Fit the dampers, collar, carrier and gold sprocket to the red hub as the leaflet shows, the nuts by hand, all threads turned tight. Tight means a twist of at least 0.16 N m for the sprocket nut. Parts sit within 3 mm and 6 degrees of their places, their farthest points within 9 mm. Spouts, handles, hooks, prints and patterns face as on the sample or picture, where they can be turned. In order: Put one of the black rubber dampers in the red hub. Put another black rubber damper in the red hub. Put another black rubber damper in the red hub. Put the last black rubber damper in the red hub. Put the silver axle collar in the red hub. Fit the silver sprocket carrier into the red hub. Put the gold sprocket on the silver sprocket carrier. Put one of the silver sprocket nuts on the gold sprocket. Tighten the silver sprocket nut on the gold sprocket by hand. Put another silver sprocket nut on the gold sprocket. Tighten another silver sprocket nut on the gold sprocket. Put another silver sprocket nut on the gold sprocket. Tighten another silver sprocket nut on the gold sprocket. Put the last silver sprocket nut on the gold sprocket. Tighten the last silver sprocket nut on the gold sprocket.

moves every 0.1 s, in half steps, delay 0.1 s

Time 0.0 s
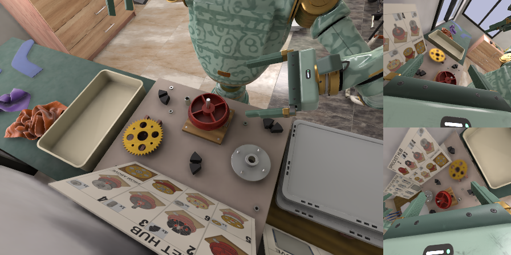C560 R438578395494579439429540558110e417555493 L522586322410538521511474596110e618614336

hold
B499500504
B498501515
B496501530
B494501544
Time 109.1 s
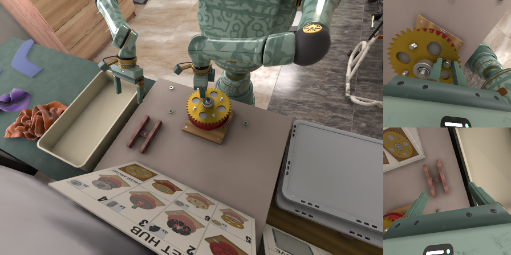C560 R423645369478590463414500551099e410586457 L497654376501600501494499600025e563586352

L502498502498386500500
L500500502500384500500
L500500500500384500500e504534499
L500500500500384500500
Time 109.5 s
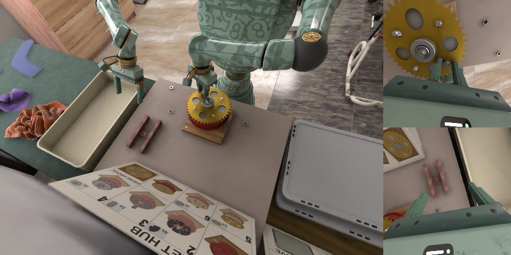C560 R423645369478590463414500551099e410586457 L497654376500600501414500551025e564592351

L500500500500386500500
L500498500500384500500
L500498500500384500500
L502500500500388500500
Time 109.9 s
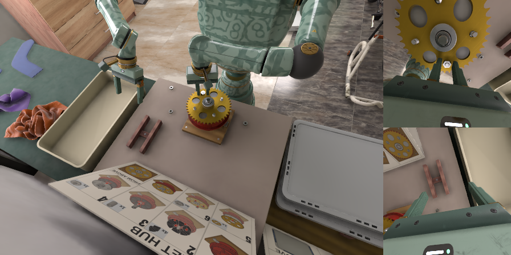C560 R423645369478590463414500551099e410586457 L497654375500600501405500468025e564598352

L502500502500404500500
L500500502500424500500
L500500502500458500500
L502500500500486500500
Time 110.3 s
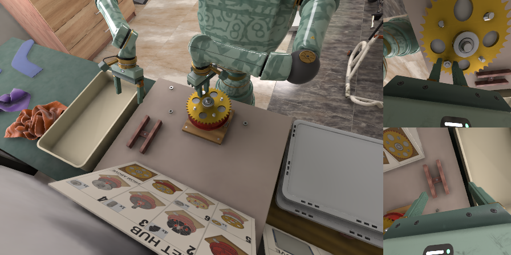C560 R423645369478590463414500551099e410586457 L497654376500600500437500423025e565603352

hold
hold
L500498500500530500475
L500498500498560500500
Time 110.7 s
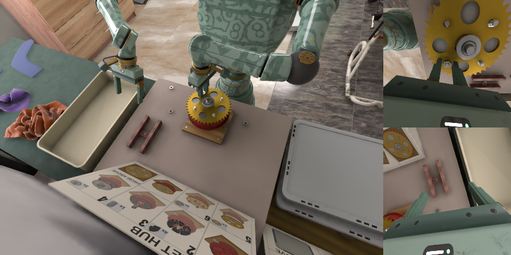C560 R423645369478590463414500551099e410586457 L497654376499600500436500424025e565602352

L500498502498584500500
L500498502500602500500
L500498502500610500500
L502500502498612500500e496474499
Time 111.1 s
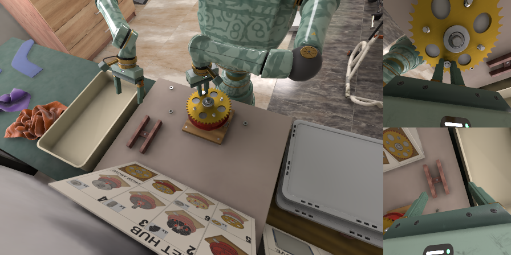C560 R423645369478590463414500551099e410586457 L497654375500600501402500480016e564596351

L502500502498610500500
L502500502500610500500
L502500502500612500500
L502500502500612500500
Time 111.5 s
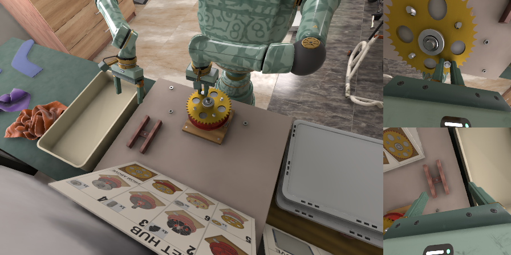C560 R423645369478590463414500551099e410586457 L497654375500600501419499558016e563590351

L502500502500612500500
L502500502500612500500
L502500500500612500500
L502502500500612500500e495484503
